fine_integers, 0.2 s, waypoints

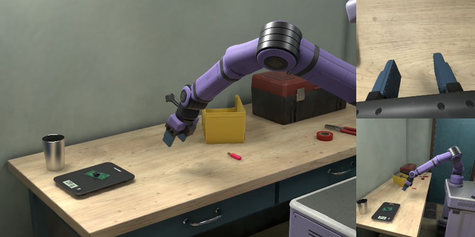R 826 338 106, 50 9 -86, 18 -98 1, 54. Camera -726 1382 793, 78 -54 -31, -57 -82 -2
82606,33822,10565,-29776,-2792,-8158,5382

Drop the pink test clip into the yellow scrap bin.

81555,28738,10535,-29948,-2152,-8186,5383
